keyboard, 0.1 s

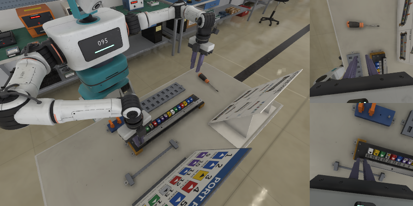R -81 599 275, 0 100 0, 71 0 70, 14. L 232 497 692, 0 100 0, 61 0 -79, 32. Base. Camera 679, -1 76 65, 100 1 0

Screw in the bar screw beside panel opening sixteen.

R> q11 x14
